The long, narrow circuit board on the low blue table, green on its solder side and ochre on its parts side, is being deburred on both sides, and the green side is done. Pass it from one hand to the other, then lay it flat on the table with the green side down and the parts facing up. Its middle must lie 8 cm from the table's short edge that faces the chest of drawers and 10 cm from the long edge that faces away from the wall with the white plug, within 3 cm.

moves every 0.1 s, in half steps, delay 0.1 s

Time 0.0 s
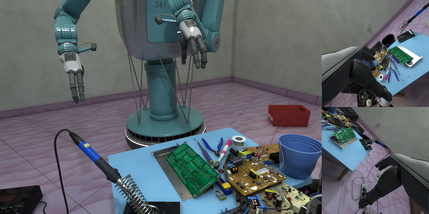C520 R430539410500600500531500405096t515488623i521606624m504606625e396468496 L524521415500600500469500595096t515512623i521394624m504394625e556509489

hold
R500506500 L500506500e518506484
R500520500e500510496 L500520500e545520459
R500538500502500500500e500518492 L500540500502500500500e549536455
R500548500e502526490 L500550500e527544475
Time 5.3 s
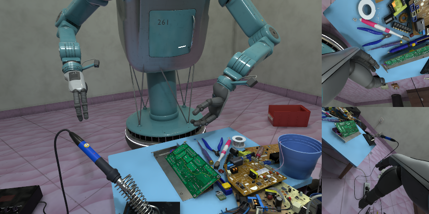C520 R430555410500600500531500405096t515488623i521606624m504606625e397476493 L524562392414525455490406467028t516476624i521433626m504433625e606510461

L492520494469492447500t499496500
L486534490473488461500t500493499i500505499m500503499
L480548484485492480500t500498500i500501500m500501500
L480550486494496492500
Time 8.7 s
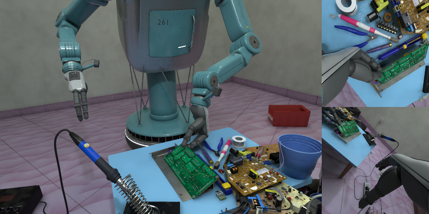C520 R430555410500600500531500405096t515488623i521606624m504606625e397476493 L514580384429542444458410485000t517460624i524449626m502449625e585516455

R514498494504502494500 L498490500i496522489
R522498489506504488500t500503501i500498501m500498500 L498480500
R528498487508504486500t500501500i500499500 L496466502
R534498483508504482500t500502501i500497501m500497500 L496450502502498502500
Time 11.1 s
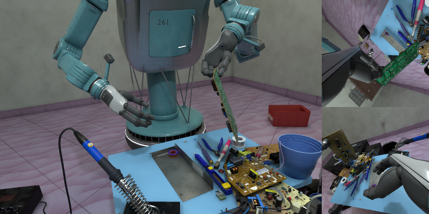C520 R488551385582548532520528406055t516513625i521581625m504585625e407508455 L535524375480537409581454463000t517460624i521448626m505451625e590520467

R551500479513506476500t500497500m500497500 L516478492517466532500e500502504
R553500479513508474500t500502500i500498500m500495500 L518478492517464532500e502500504
R553500477515508474500t500508499i500495499m500497499 L520478490519464532500e504498502
R553500479515506476500t500502500i500498500m500498500 L516476490517466532500e498500500
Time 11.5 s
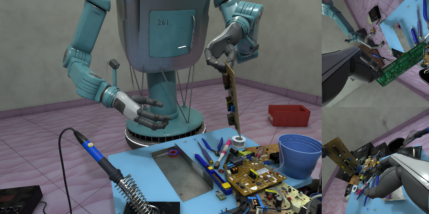C520 R501550380591526532522534409050t516515624i521579625m504580625e420517450 L540519373495548412597482485000t516460624i522449626m504450626e590520468

R553502479513506476500t500502500i500498500m500499500 L516478490517466530500e502500498
R553502479513508476500t500509499i500494500m500495500 L516480492517466530500e506498496
R551500479513508476500t500501500i500498500m500498500 L516480492513470526500e510496496
R546500481513506478500t500502500i500497500m500495500 L512484492511476522500e502496496
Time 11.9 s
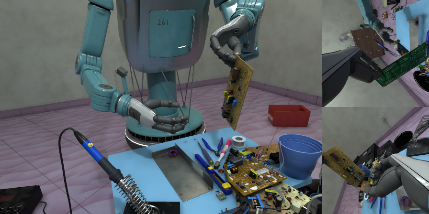C520 R512549375596506529524539411039t516522624i521574625m504576625e431522447 L544515371504559419599505509000t516459624i522449626m504449626e591520467

R540500483510506480500t500502500i500498500m500499500 L508488494510482516500i497522489m501510494e492500496
R534500487508504484500t501511498i500492499m500497499 L506490496506488512500e492502498
R528500491508504488500t500501500i500498500m500497500 L504494498504490508500e500500498
R518500492504502492500t500507499i500495499m500496500 L504496498504494506500
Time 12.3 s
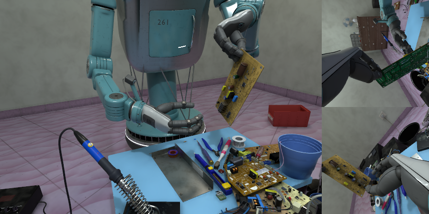C520 R520549372596491525527542413030t516527623i521569625m504574625e440524445 L546513370507564424596516522000t516459624i521449626m504449626e590520467

Rt499495501i500503501m500498501
R502500498 L500500500500500500500
hold
Ri500501500
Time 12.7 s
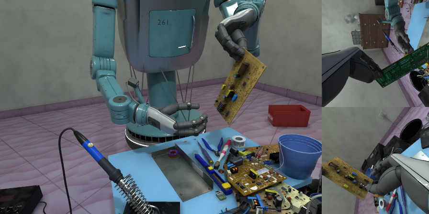C520 R522549371596488525528543414032t515524624i521571626m504571625e442524444 L546513370507565425596517524000t516459624i521449626m504449626e590519467

R502500500
R508500500500498502500
R520498500502492504500
R532496501502486506500
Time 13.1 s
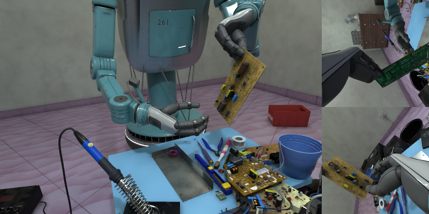C520 R523549371596488525528543414033t515523624i521571625m504571625e442524444 L546513370507565424596517524000t516459624i521449626m504449626e590520467

R540496503500484508500
R544496507500486508500
R540496509500490506500
R534496509
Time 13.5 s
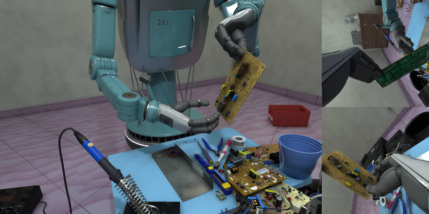C520 R531548372593493535534545417034t515523624i521571625m504571625e444524438 L546513370507565424596517524000t516459624i521449626m504449626e590520467

R526498509
R520498508e504500498
R514500504e498498494
hold
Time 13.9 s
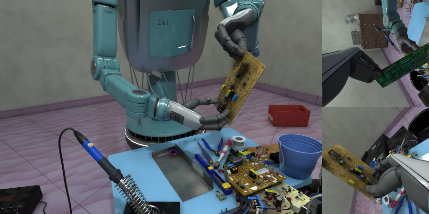C520 R537547374593494537535545418034t515523624i521571625m504571625e446523436 L546513370507565424596517524000t515459624i521449626m504449626e590519467

hold
hold
Rt500505500i500495500m500495500
hold
Ri500495500m500495500
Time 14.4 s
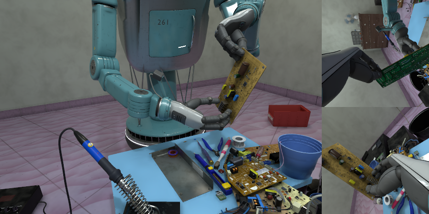C520 R537548374593494537535545418029t515525624i521569626m504569626e446523436 L546513370507565424596517524000t515459624i521449626m504449626e590519467

Rt500504500i500495500m500495500
Rt500503500i500495500m500495500
Rt500504500i500495500m500494500
Rt500504500i500494500m500494500
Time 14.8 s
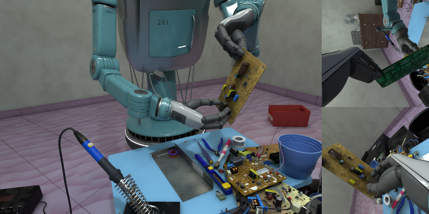C520 R537548374593494537535545418018t515529624i521563626m504562626e446523436 L546513370507565424596517524000t515459624i521449626m504449626e590519467

Rt500504500i500494500m500494500
Rt500499500i500494500m500500499
Rt500507498i500496498m500497498
Rt502520493i499489495m500494496
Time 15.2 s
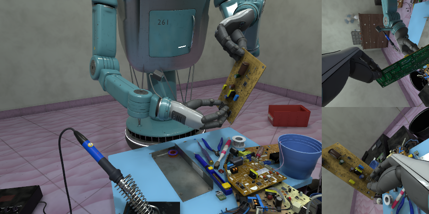C520 R537548374593494537535545418014t515529625i521558626m504559626e446523436 L546513370507565424596517524000t515459624i521449626m504449626e590519467

Rt503531488i499483492m500490496 Li497523488m501512493
Rt503527489i499484493
Rt503526489i499482492m500490496
Rt503527488m501489495
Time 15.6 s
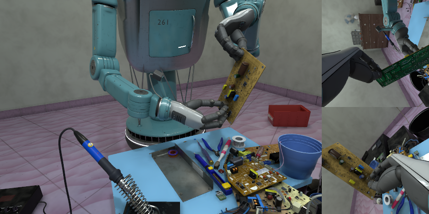C520 R537548374593494537535545418009t515534624i521557625m504558625e446523436 L546513370507565424596517524000t516459624i522449626m507449626e590519467

Rt503528488i499481491
hold
R500498500 Lt502484494i498512495m498506497
Rt502530487 Lt501500500i500499500m500501500
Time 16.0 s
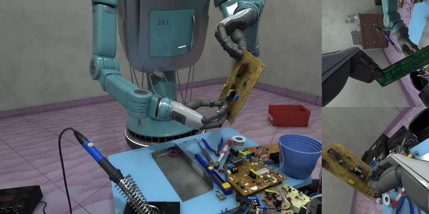C520 R537548374593494537535545418008t517533624i528555625m505557625e446523436 L546512370507565424596517524000t516459624i522450626m508449626e590519467

Lt500501500m500499500
Lt500501500i500498500m501498500
Lt500501500i500498500
Lt500502500i500497500m501498500
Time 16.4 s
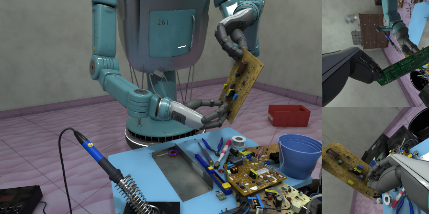C520 R537548374593494537535546418008t517532624i529554624m505556625e445523436 L546512370507565424596517524000t516462625i522448626m508447626e590519467

Rt503531486i491483491 Lt500509500i500489500m501490500
Lt500512499i500487500m499488498
Lt500508500i500490500m497490500
Lt500503500i499496500m497496500
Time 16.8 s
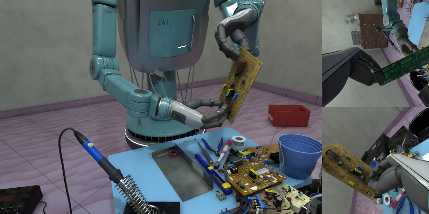C520 R537547374593494537535545418008t515533624i522556624m505557625e445523436 L546513370507565424596517524015t515469624i522439626m508438626e590519467

Lm497499500
hold
L500496504
Rt505530487i499481492 L500490514
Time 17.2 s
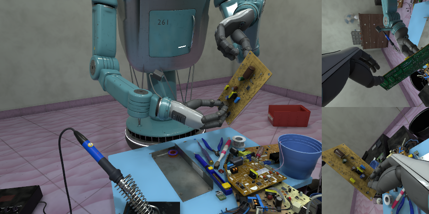C520 R537548374593494537535545418008t515533624i520557625m505556624e445523436 L546513370507565424596517524022t516472624i521435626m504434625e590519467

L503480528
L511468546
R496500502500500502500 L533470559
R486502504502504506500 L560482566e559492557
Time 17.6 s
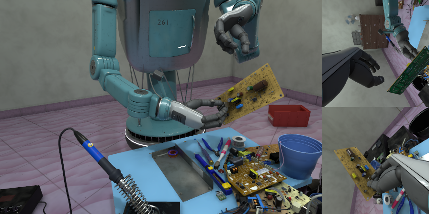C520 R537548374593494537535545418007t518534624i516558625m505555624e445523436 L548508378507565424596517523022t516472624i521435626m504434625e593520471

R470506507504510516500 L576494562
R450508511505514526500t501529487i504479491m500493497 L575498554
R434510516507520534500 L557498539
R424512518507524538500e435486548 L539500527
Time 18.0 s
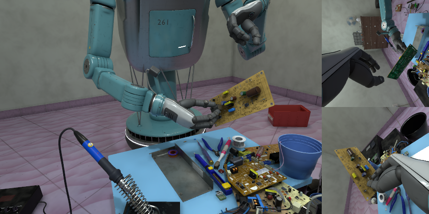C520 R531549376595504531525551417007t518534624i516559625m504555624e437522439 L561506389507565424596517524022t516472624i521435626m504434625e604517483

R419512520507526542500t500528487i503478490e460492563 L522500515
R418514518509526544500e480496566
R420516516509528546500e494498562
R424518514509528546500t499528487
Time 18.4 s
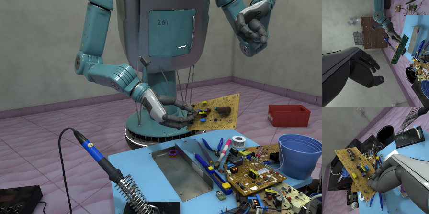C520 R512553380592536513488558420007t517534624i516558625m504554624e427520454 L567506393507565424596517524022t516472624i521435626m504434625e608515488

R428518514509528546500
R432520514509528544500
R436520514509526546500
R438522514511526546500t498528487
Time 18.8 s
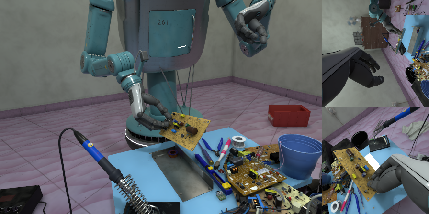C520 R496558382577564498454553429007t517534624i516558625m504554624e430520462 L567506393507565424596517524022t516472624i521435626m504434625e608515488

R442522515511528546500
R444522515509528546500
R446524513509526546500
R446526513511526546500e526510487
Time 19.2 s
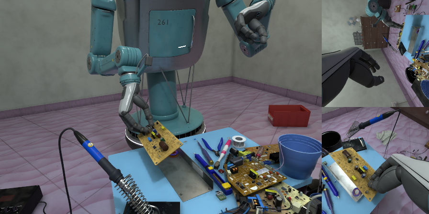C520 R484563384554584490428539442008t515534624i516558625m504555624e434522463 L567506393507565424596517524022t516472624i521435626m504434625e608515488

R452532513511526544500e517508474
R460540509509522538500e507506466
R472546505505518530500e511506472
R486550504504512520500
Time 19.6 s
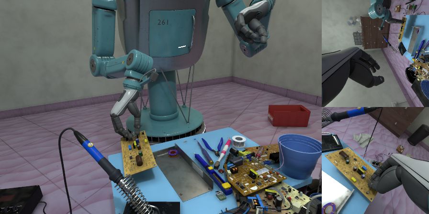C520 R472570386523597489410517459008t514534623i516558625m504556625e438523459 L567506393507565424596517524022t516472624i521435626m504434625e608516488

R498546502504506512500
R500536502502504508500
R502522500
R502508500500500502500t501528488i503478490
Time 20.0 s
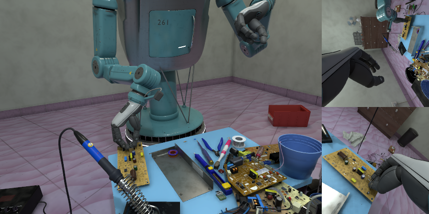C520 R470580387511599490406507466008t513534623i516558625m504556625e442524457 L567506393507565424596517524022t516472624i521435626m504434625e608516488

hold
hold
R500502500i497486494m501487494
R500508500t509527488i497496498m501484491
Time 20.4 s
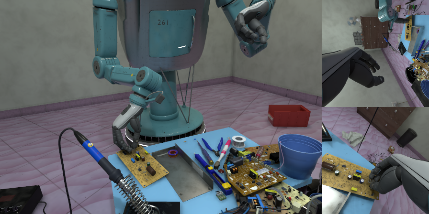C520 R470580387511599490406507466004t507535623i524549622m504560627e442525456 L567506393507565424596517524022t516472624i521435626m504434625e608516488

R500512502
R500512502t512527489i498494498e492498490
R500500500e500500500
Rt514527488i498493497m499483490
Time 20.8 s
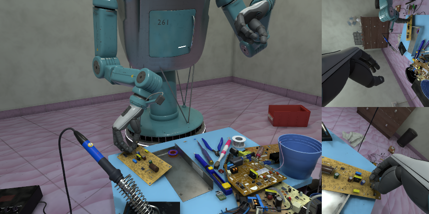C520 R470581387511599489406506466004t506536622i522550623m506560626e442524456 L567506393507565424596517524022t516472624i521435626m504434625e608516488

hold
Rt515527488
hold
Rt516528488m503485492
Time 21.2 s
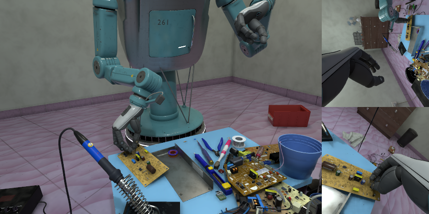C520 R470581387511599489406507465005t506535623i520551623m501559626e442525457 L567506393507565424596517524022t516472624i521435626m504434625e608516488

Rt514523491i500494497m503488493
Rt505509498i500497499m501495498
Rt499500500i499500500m499500500
Rt498499500i499501500m499501500
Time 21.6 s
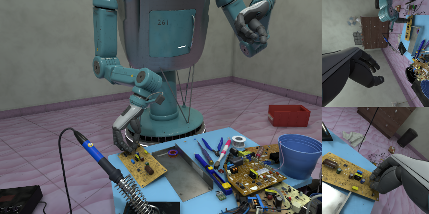C520 R470581387511599490406507465006t508535623i521551623m503559626e442524457 L567506393507565424596517524022t516472624i521435626m504434625e608516488

Rt499499499i500502500m499502499
Rt500499499i500504500m499503499
Rt501496499i500508501m500506499
R500500500t506491501i501516502m501508500
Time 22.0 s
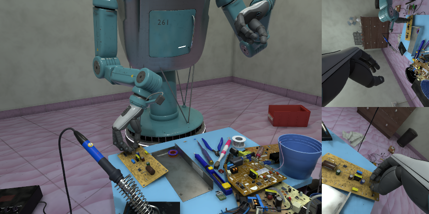C520 R470581387511599490406507466011t506531623i520553622m501562625e442525456 L567506393507565424596517524022t516472624i521435626m504434625e608516488

Rt507493501i501513502m502506500
Rt506497502m502503500
Rt504500501i500503501
R500492500m501500500
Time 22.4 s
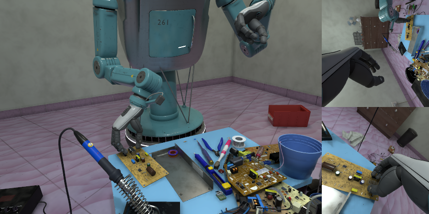C520 R470581387511599490406507466029t513524624i521567625m503569625e442525456 L567506393507565424596517524022t516472624i521435626m504434625e608516488

R500480500
R496462502
R492448504498500500500t501498500i500503500m500502500
R476446513494500498500
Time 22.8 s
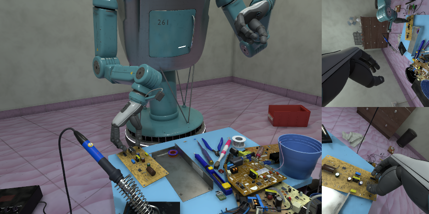C520 R470576387511599490406507466028t514525624i521568625m504569625e441524457 L567506393507565424596517524022t516472624i521435626m504434625e608516488

R459450525490500496500
R447460533486500496500t500496500i500504500m500503500e435474550
R443470535484500496500t500498500i500502500e431466554
R441474537484502496500t500495500i500505500m501505500e431460558
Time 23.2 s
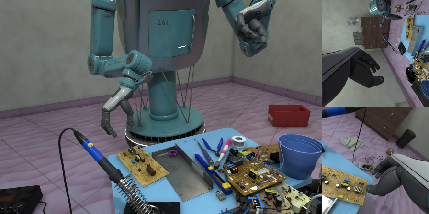C520 R461566392514597482407507465035t515522624i521572625m504572625e429519467 L567506393507565424596517524022t516472624i521435626m504434625e608516488

R441474537484502496500t500498500i500502500m501502500
R445474535484500496500t500495500i500505500m500505500
R449476531486500496500t500498500i500501500m500501500
R459482525490500496500t500495500i500504500m500504500
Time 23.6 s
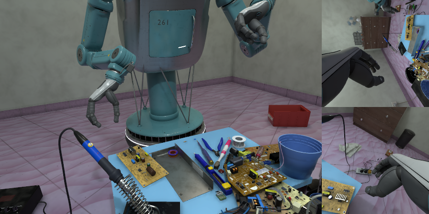C520 R450561399517594472407506465042t515519624i521576625m504576625e419511477 L567506393507565424596517524022t516472624i521435626m504434625e608516488

R474488515492500498500t500497500
R488494508
hold
hold
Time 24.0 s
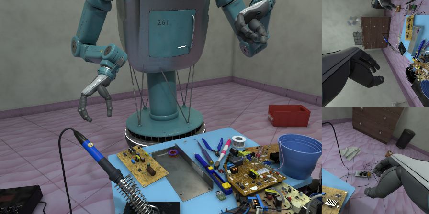C520 R444557402519592466407506464049t515515624i521579625m504579625e413504483 L567506393507565424596517524022t516472624i521435626m504434625e608516488

R508504494504498502500t500501500i500499500m500499500
R516508490508494504500t500504500i500497500m500497500
R526514485514492506500i500498500m500499500e513530462
R532518481516490506500t501513498i500493499m500496499
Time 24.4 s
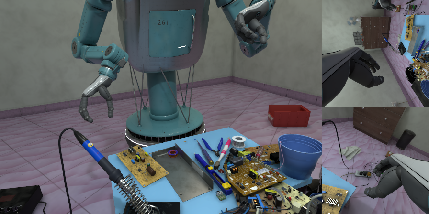C520 R446558401518593469407505463048t515516624i521578625m504578625e414506481 L567506393507565424596517524022t516472624i521435626m504434625e608516488

R535520477518488506500t500504500i500496500m500495500
R539522475520488508500t500504500i500496500m500497500
R549526469522486511500t501512498i500491499m500494499
R561532465524484511500t500500501i500497500m500497500
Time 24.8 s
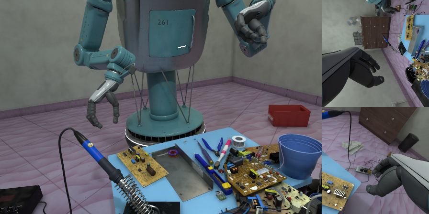C520 R453563397514597483410505456036t515523624i521573625m504574625e419514471 L567506393507565424596517524022t516472624i521435626m504434625e608516488

R563532464524484509500t500507498i500495499m500496499
R559530465522486509500t499494501i500503501m500500501e554528431
R545522475516490506500i500502501
R526514485508494502500
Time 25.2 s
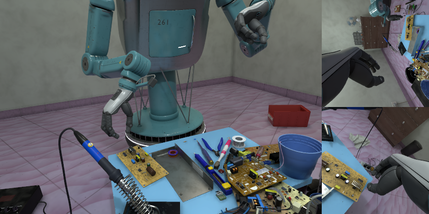C520 R467570390507600502416507447027t515527623i521569625m504570625e434523453 L567506393507565424596517524022t516472624i521435626m504434625e608516488

R512506494504498500500
hold
hold
hold
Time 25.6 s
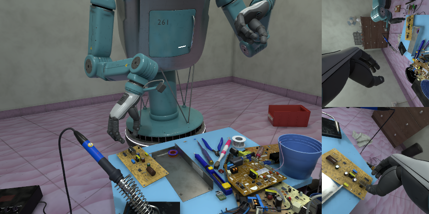C520 R469571389506600506416508446032t515524624i521570626m504571626e436523452 L567506393507565424596517524022t516472624i521435626m504434625e608516488

R500508498
R502518498
R502532500
R504542500
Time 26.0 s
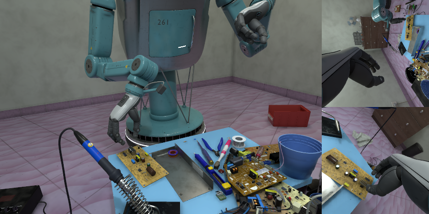C520 R469574388506600505416508446032t515524624i521570626m504571626e436523452 L567506393507565424596517524022t516472624i521435626m504434625e608516488

R504540502502500500500
R502532502
R500524502
R500518500
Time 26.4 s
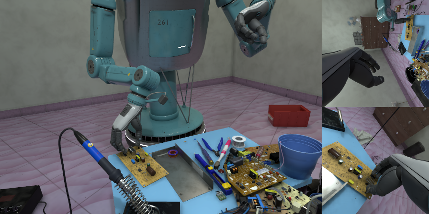C520 R470581389506600506416509446032t515524624i521570626m504571626e438524453 L567506393507565424596517524022t516472624i521435626m504434625e608516488

R502510500
hold
hold
Rt500502500i500497500m500497500
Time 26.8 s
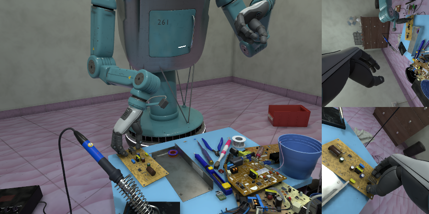C520 R470584389506600506416509446032t515524624i521570626m504571625e438524453 L567506393507565424596517524022t516472624i521435626m504434625e608516488

Rt500505500i500494500m500495500
Rm500495500
R500502502500500500500t500504500i500494500m500495500
Rt500504500i500494500m500495500
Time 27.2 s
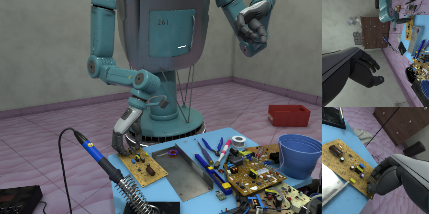C520 R470584389506600506416509446023t515528624i521565626m504566625e438524453 L567506393507565424596517524022t516472624i521435626m504434625e608516488

Rt500499500i500494500m500495500
Ri500494500m500495500
Ri500494500m500495500
Ri500493500m500494500
